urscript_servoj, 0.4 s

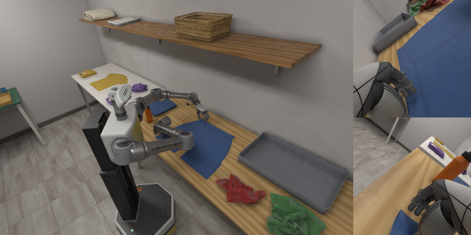R joints 83 -8 -93 105 71 -39 2, 193 327 32, -4 4 -100, -64 76 5, 55, tips 13 15 134, 25 86 135, 7 86 135, -11 87 131. L joints 21 74 -23 91 102 -56 -43, 592 508 32, 3 -5 -100, -67 74 -5, 55, tips 13 -15 134, 25 -86 136, 7 -87 135, -11 -87 131. Torso joints 694. Base. Camera 440 -959 1131, -5 81 -58, 100 -1 -9
servoj([1.4453, -0.1450, -1.6175, 1.8331, 1.2387, -0.6801, 0.0354]) # right
rq_move(119) # right
set_thumb([0.013, 0.015, 0.134]) # right
set_index([0.025, 0.086, 0.135]) # right
set_middle([0.007, 0.086, 0.135]) # right
set_ring([-0.011, 0.087, 0.131]) # right
servoj([0.3588, 1.2849, -0.4088, 1.5913, 1.7786, -0.9702, -0.7526]) # left
rq_move(120) # left
set_thumb([0.013, -0.015, 0.134]) # left
set_index([0.025, -0.086, 0.136]) # left
set_middle([0.007, -0.087, 0.135]) # left
set_ring([-0.011, -0.087, 0.131]) # left
set_torso([0.694])
set_base([0.000, 0.000, 0.0000])

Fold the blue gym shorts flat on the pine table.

servoj([1.4382, -0.1129, -1.6258, 1.8519, 1.2436, -0.6732, 0.0175]) # right
rq_move(120) # right
set_thumb([0.012, 0.015, 0.134]) # right
servoj([0.3675, 1.2725, -0.4179, 1.5883, 1.7650, -0.9671, -0.7454]) # left
set_thumb([0.012, -0.015, 0.134]) # left
set_middle([0.006, -0.087, 0.135]) # left
set_base([0.000, 0.000, 0.0004])
